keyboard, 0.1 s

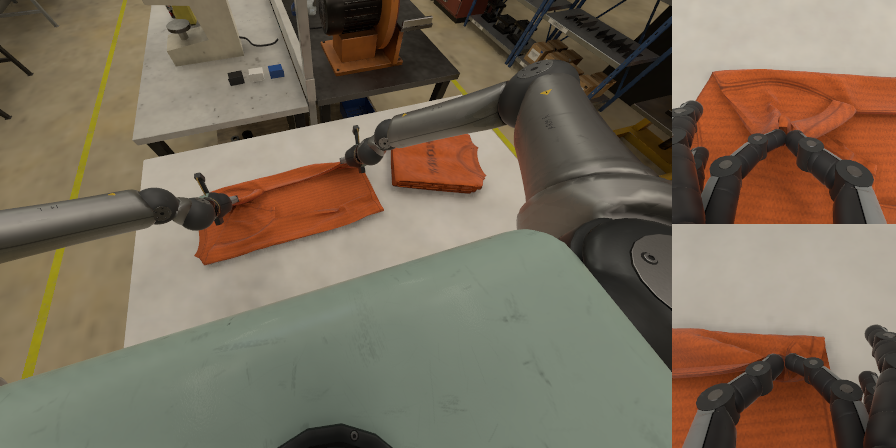R 57 665 608, -18 78 60, 96 0 29, 0, tips 0 -9 145, 23 77 145, 0 8 147, -23 78 145. L -368 634 398, -19 76 63, 96 -1 30, 0, tips 0 10 145, 23 -78 145, 0 -6 148, -23 -78 145. Base. Camera 740, 0 90 44, 100 0 0

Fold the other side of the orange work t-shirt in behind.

R> d1 f3 s3 i1 L> d2 f8 s7 i1
